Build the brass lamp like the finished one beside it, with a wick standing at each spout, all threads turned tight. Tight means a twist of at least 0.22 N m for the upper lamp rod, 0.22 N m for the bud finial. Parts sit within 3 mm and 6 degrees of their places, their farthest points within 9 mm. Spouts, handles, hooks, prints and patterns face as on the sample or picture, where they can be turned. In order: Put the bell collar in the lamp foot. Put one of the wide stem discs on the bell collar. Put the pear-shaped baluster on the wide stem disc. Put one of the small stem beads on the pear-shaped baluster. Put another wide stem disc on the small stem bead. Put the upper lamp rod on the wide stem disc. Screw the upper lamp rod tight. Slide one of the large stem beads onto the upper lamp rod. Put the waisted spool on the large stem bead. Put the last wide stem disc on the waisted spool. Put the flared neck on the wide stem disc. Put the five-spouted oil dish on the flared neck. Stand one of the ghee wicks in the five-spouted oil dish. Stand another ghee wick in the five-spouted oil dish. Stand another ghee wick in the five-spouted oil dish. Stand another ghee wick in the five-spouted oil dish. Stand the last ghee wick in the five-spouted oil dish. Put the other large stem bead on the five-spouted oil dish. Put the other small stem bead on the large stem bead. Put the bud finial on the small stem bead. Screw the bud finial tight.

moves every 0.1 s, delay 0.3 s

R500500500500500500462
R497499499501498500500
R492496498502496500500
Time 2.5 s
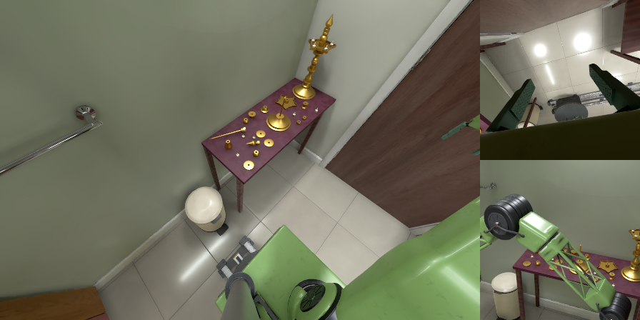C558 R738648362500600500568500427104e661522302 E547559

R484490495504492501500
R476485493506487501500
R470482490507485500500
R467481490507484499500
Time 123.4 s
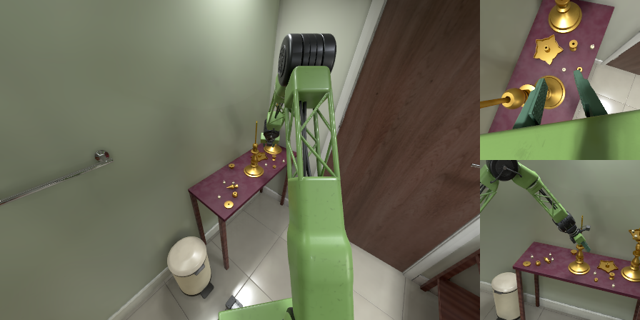C535 R549648500508580559599500487048e542510383 E491535

R522528526503492501500
R521529527504492501500
R520529529505491501500
R516529530505490501500
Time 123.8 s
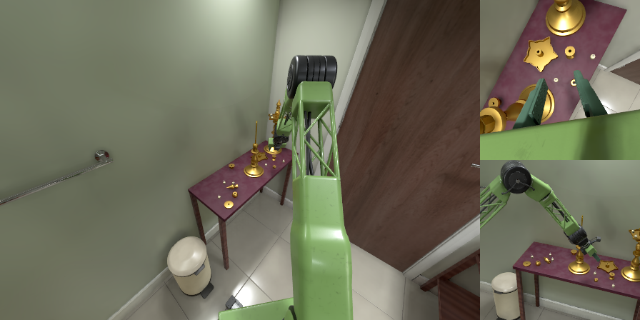C535 R560661511499580560600502499048e553522395 E491535

R512529532506490500500
R506529533507490500500
R501525530507490500500
R497520525506492499500
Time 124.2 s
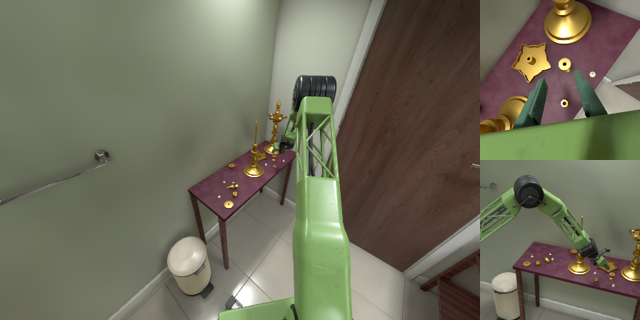C535 R568674524489576564599503513048e563537406 E491535

R493513518505494499500
R493509513504496500500
R497503507
hold
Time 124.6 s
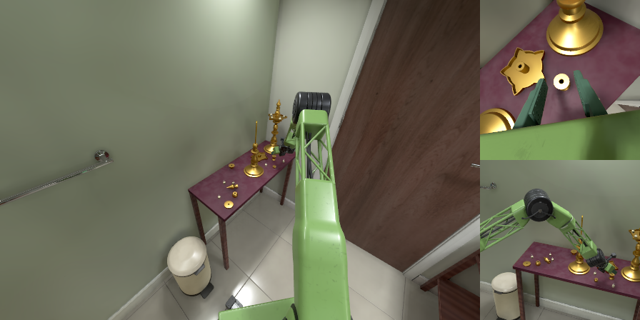C535 R568684536481570569596500527048e568553415 E491535

hold
hold
R500507500500499500496
R500515500
R500523500
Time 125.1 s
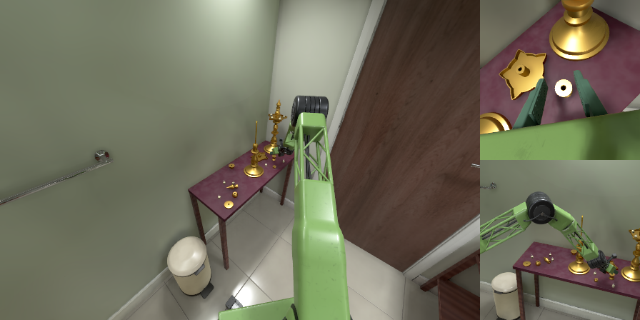C535 R567686538479568570596500529048e568557418 E491535

R500524500
R500521500
R500514500
R500505500
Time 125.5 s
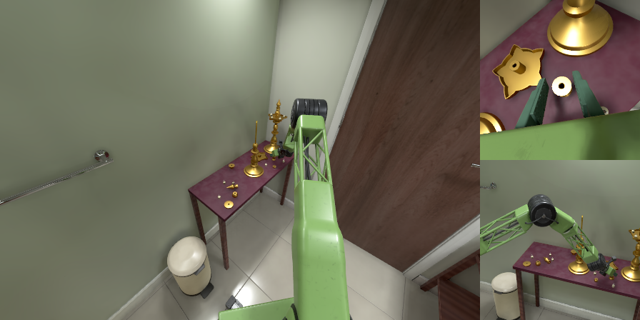C535 R567692538478568570595500530044e568561420 E491535

hold
hold
hold
R500500500500500500460
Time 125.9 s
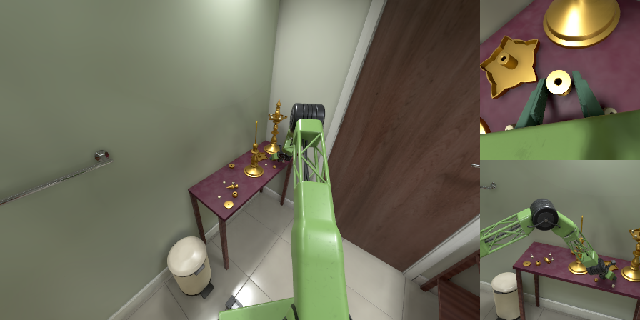C535 R567698538478568570595500530044e569566422 E491535

R500500500500500500460
R500500500500500500460
hold
hold
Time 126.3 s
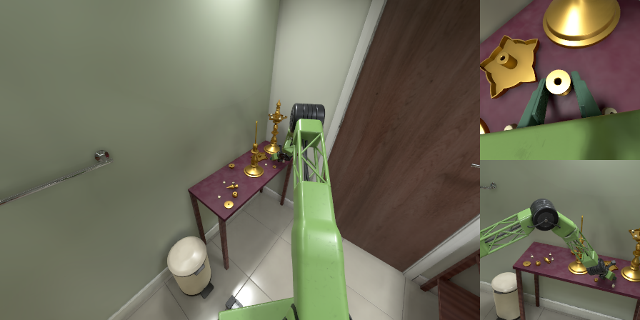C535 R567698538478568570595500530035e569566422 E491535

hold
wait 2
R499492499
R498483498
R495469493500499500500
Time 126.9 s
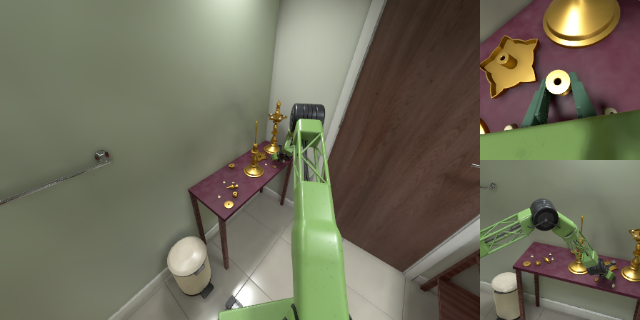C535 R567698538478568570595500530033e569566422 E491535

R492460488499498501500
R488453483499497502500
R486453481499496502500
R485453480499496502500
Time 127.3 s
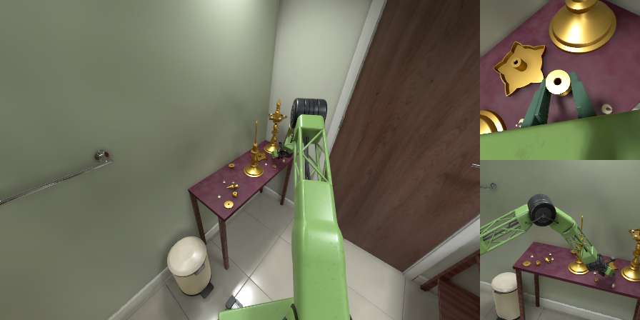C535 R566689536477568570595500531033e568560419 E491535

R485453479499496501500
R485453479500496501500
R485453480500496501500
R485453480500495501500
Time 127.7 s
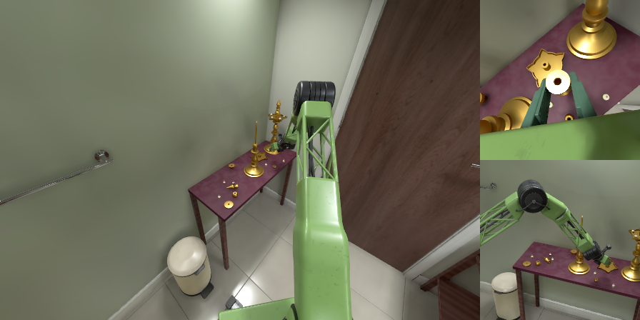C535 R559669528472568567593503536033e565542409 E491535

R485452479500495501500
R486453479500496501500
R485453480500496501500
R485453480500496500500
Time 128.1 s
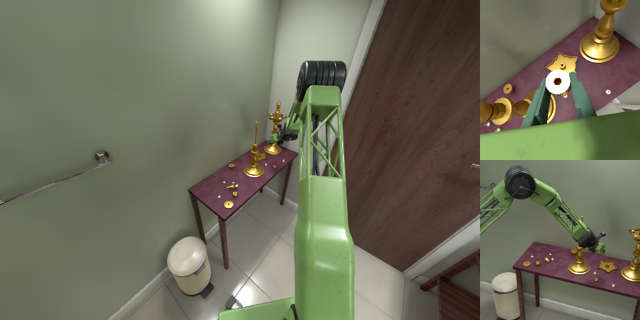C535 R553648519467568566591504542033e562526397 E491535

R484453480500496500500
R483453481500496500500
R483454482500496499500
R480454483501495499500
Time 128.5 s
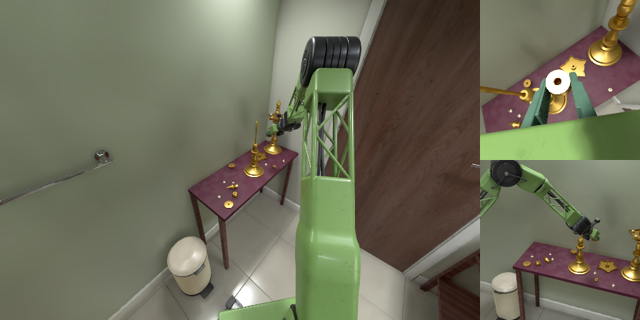C535 R546627510463568564588504547033e558511384 E491535

R477455485501495499500
R472460490501494498500
R469465494501494498500
R472478499500495499500
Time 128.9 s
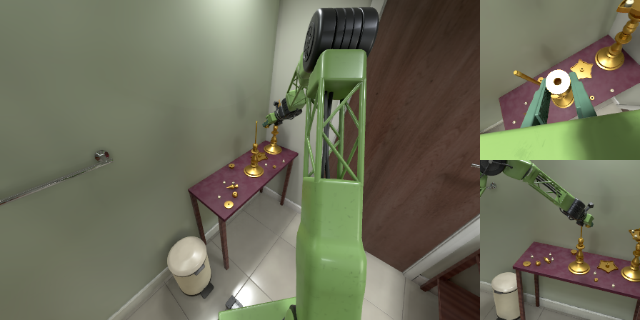C535 R538607502460568562585503553033e554499370 E491535

R476488502500496499500
R485501504
R492508502501499500500
hold
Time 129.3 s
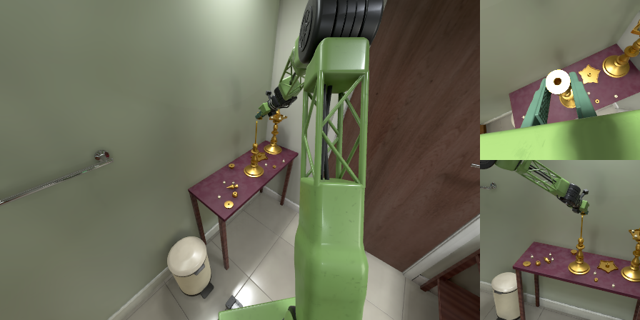C535 R525594500457569559581500559033e548494363 E491535

hold
R500499499
hold
R500500500
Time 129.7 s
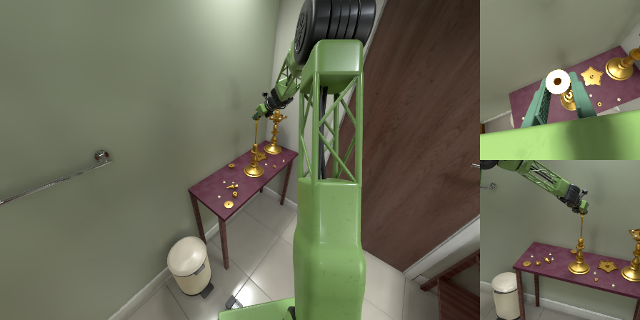C535 R522596501456568558580500560033e546495364 E491535

hold
R501501500
R501503500
R501504500
R500504500
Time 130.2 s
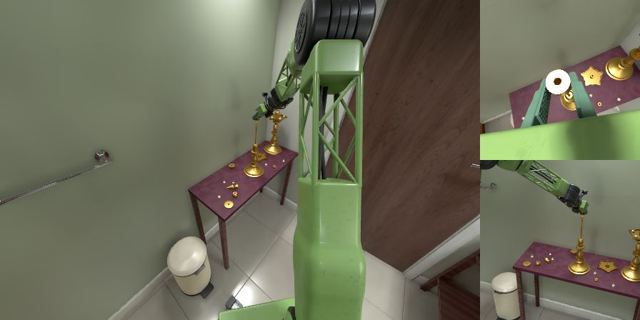C535 R522597501456568558580500560033e546495364 E491535

R500504499
R500505499
R500504500
R500504501
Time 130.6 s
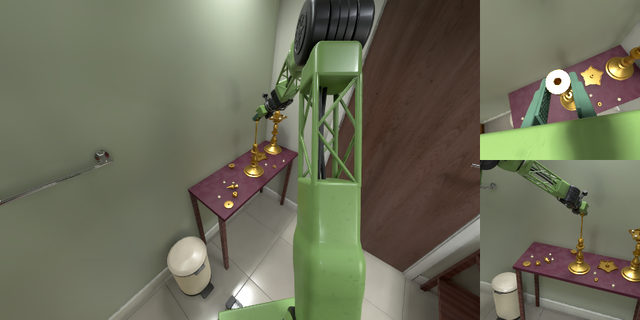C535 R522599501456568558580500560033e546495365 E491535

R500503500
hold
hold
R500508500
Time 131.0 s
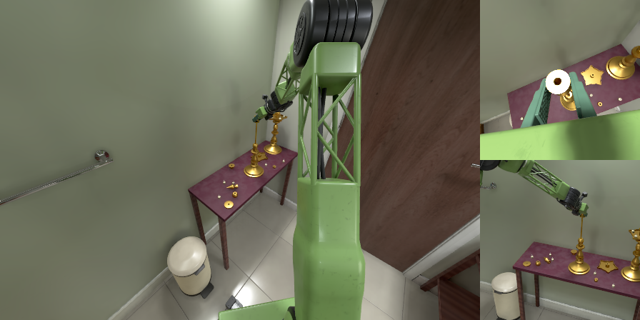C535 R522601501456568558580500560033e546496366 E491535

R500516500
R500524500
R500528499
R500531500
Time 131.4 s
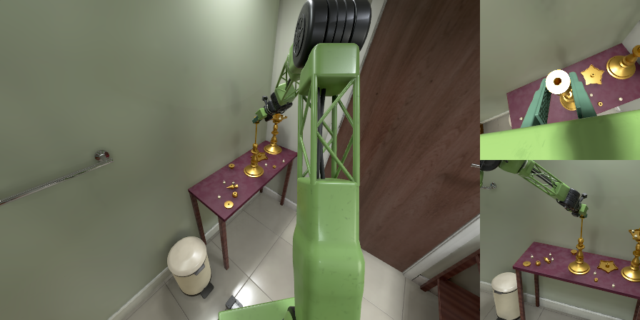C535 R522603501456568558580500560033e546496367 E491535

R500532500
R500532500
R500531500
R500531500
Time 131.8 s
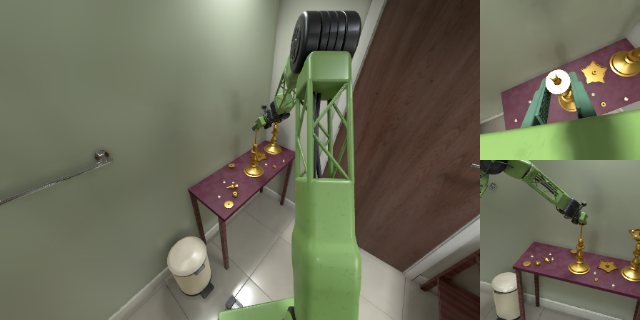C535 R522616501456568558580500560033e546500372 E491535

R500530500
R500526500
R500520500
R500514500
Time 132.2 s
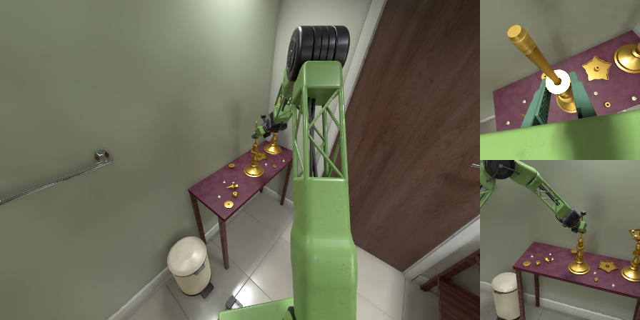C535 R522630501456568558580500560033e547506379 E491535

R500510499
R500505500
R500500500
hold
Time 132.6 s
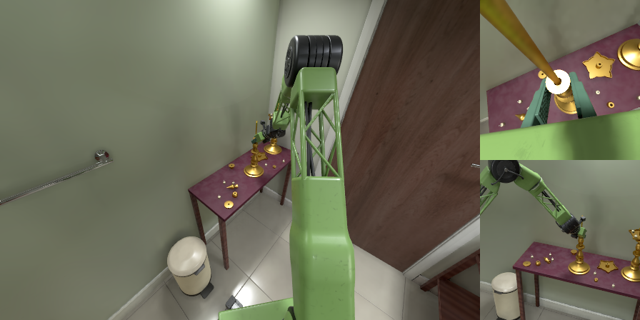C535 R522639501456568558580500560033e547511384 E491535

hold
R500501500500500500530
hold
R500500500
hold
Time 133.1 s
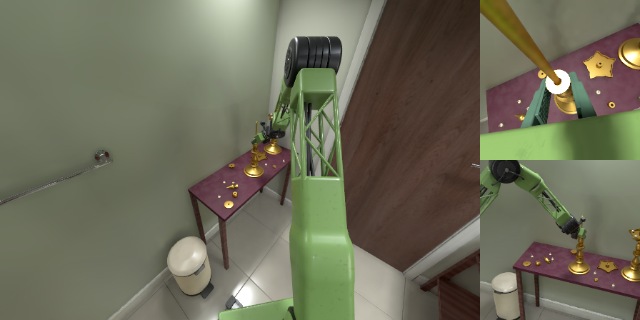C535 R522639501456568558580500560033e547511385 E491535

hold
hold
R502497497
R505493493
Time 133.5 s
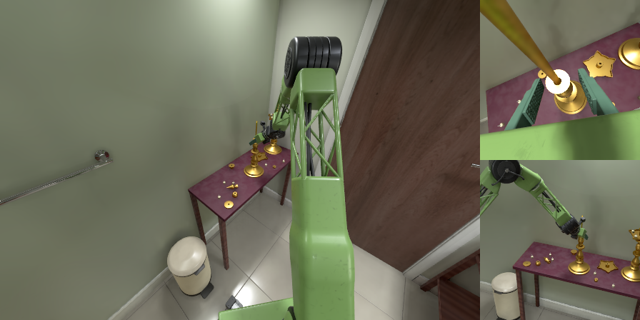C535 R522639501456568558580500560063e547511385 E491535

R509491485498500498500
R512496477495500494500
R511504471493499491500
R507513468492499488500
R503519468492498485500
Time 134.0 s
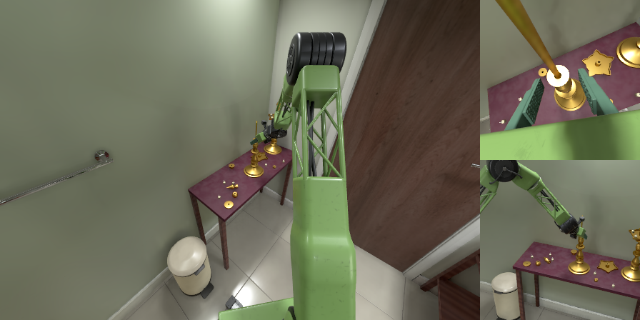C535 R524637497457569558580500560063e548509382 E491535

R498519469493497484500
R497519471495498485500
R494517476497497487500
R493515479498497489500
